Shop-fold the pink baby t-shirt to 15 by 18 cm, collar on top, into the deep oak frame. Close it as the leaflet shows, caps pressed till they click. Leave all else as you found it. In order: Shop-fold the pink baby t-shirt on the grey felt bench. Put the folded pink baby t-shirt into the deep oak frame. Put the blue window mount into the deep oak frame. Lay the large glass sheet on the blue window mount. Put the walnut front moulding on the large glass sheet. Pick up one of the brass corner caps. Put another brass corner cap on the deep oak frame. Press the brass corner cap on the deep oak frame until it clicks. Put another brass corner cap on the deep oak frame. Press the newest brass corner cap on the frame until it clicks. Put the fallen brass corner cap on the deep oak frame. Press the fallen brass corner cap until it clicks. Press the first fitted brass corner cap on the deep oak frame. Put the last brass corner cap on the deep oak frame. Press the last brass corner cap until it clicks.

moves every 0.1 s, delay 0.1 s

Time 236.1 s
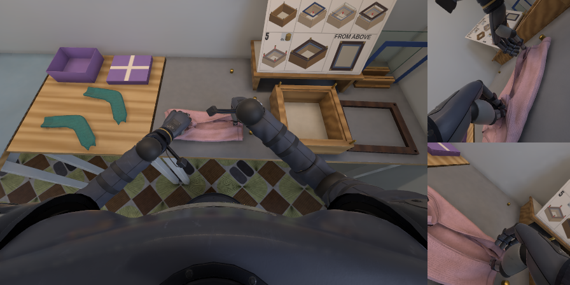C566 R521645338500600500503500600028t515525624i521569625m504568625r487569622l473571609e583621267 L473650335504587550440542432000t515461626i521449626m503449626r488453621l473451610e400617238 E500566

L500500501495500501500t501495497i500498500m501494499r500492501l498491501
L500499502492500500500t501508499i500487500m501487500r499480502l499484501
L500499502490500500500t500513499i500484500m500489500r500485500l500480500
L500499502488500501500t500515500i500484499m500487501l501487499
L500498502487500501500t500509500i500491499m500493500r501494499l501493499
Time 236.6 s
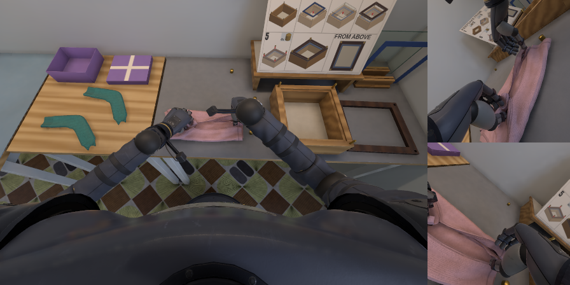C566 R522645338500600500503500600028t515525624i521569625m504568625r487569622l473571609e583621267 L473650335503592538439532427017t515470624i521437626m504438625r487436622l471433610e398616244 E500566

L500498502486500501500t500503500
L500499502486500501500
L500500502488500501500
L501499501491500500500
L501499501494500500500i500501500
